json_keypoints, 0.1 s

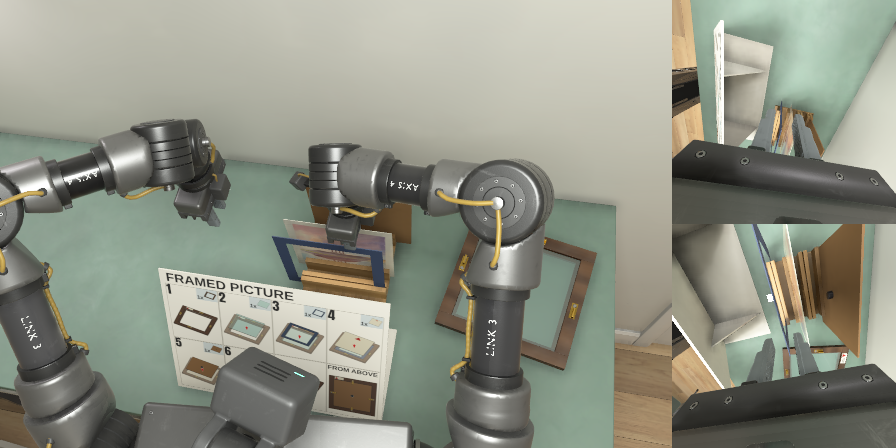R 481 -56 269, 0 0 -100, 99 -13 0, 27. L 492 183 317, 0 0 -100, 100 -10 0, 25. Camera -20 -178 1295, 45 13 -88, 9 -99 -10
{"right": {"points": [481.2, -55.9, 388.8, 457.9, -52.7, 268.7, 504.8, -58.9, 268.8]}, "left": {"points": [491.9, 183.3, 437.2, 514.2, 180.7, 317.2, 469.3, 185.2, 317.2]}}

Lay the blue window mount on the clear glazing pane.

{"right": {"points": [480.5, -49.8, 389.6, 457.4, -47.2, 269.5, 504.5, -52.8, 269.7]}, "left": {"points": [491.4, 182.1, 437.9, 513.8, 179.5, 317.9, 468.9, 184.0, 317.9]}}
